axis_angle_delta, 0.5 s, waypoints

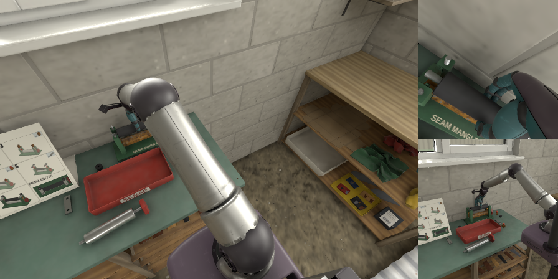R 722 112 123, -21 0 -98, 98 0 -21, 35, tips 15 23 124, 24 72 125, 6 72 125, -10 41 58, -21 40 53. Base. Camera 11 119 803, 55 -30 -78, -47 -88 0

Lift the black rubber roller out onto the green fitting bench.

position: -1.7 -1.7 7.2; rotation: -0.02 -0.03 1.00 4.0; gripper: 2.0; thumb: 0.2 2.4 -0.6; index: -0.1 -1.4 -0.3; middle: 0.0 -1.1 -0.4; ring: -0.1 0.2 -0.3; little: 0.0 0.2 -0.2
base: 0.0 0.0 0.0
